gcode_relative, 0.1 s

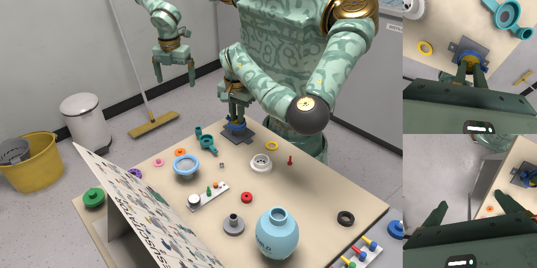R 421 -156 159, 2 2 -100, -52 85 0, 110. L 332 48 68, 0 -1 -100, 26 -97 1, 17. Base. Camera 881 707 712, -41 -66 -63, -80 59 -10

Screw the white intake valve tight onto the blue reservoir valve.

T1 G91 G1 X-8.1 Y12.2 Z-9.6 A3.7 B-4.3 C5.5 S70.0
T2 G91 G1 X3.3 Y10.2 Z7.0 A0.0 B0.1 C3.5 S16.8
